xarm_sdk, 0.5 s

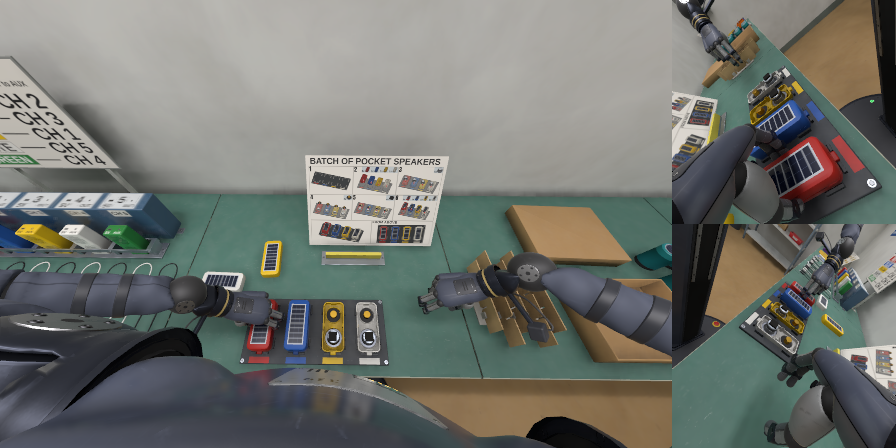R 330 -215 89, 0 0 -100, -19 98 0, 52, tips 15 13 124, 24 80 126, 6 80 126, -10 40 66, -21 39 60. L 213 231 41, 0 0 -100, -21 98 0, 52, tips 14 -12 124, 24 -78 125, 6 -79 125, -10 -43 56, -22 -41 51. Base. Camera 121 14 681, 57 11 -81, 20 -98 0
right.set_servo_cartesian([330.0, -214.7, 88.7, 179.8, 0.2, -169.0])
right.set_gripper_position(459)
right.move_thumb(14.9, 13.3, 124.1)
right.move_index(24.2, 80.1, 125.6)
right.move_middle(5.7, 80.2, 125.6)
right.move_ring(-9.7, 40.4, 66.3)
right.move_little(-21.3, 38.6, 59.6)
left.set_servo_cartesian([213.4, 231.4, 40.6, 180.0, 0.0, -168.0])
left.set_gripper_position(458)
left.move_thumb(14.1, -11.8, 124.4)
left.move_index(23.6, -78.3, 125.2)
left.move_middle(5.9, -78.7, 124.9)
left.move_ring(-9.9, -43.0, 55.6)
left.move_little(-21.7, -41.5, 50.9)
base.move(0.0, 0.0, 0.0)

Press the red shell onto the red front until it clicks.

right.set_servo_cartesian([330.2, -214.7, 88.1, 179.7, 0.2, -169.0])
right.set_gripper_position(457)
right.move_thumb(15.3, 13.0, 124.0)
right.move_index(24.1, 80.6, 125.6)
right.move_middle(5.7, 80.7, 125.5)
right.move_ring(-9.9, 40.5, 65.9)
right.move_little(-20.8, 38.4, 59.0)
left.set_servo_cartesian([213.3, 231.9, 26.6, 180.0, 0.1, -168.0])
left.set_gripper_position(329)
left.move_thumb(18.0, -50.2, 114.4)
left.move_index(21.9, -59.3, 121.8)
left.move_middle(6.2, -61.5, 120.2)
left.move_ring(-10.2, -42.4, 55.8)
left.move_little(-21.3, -41.5, 50.9)
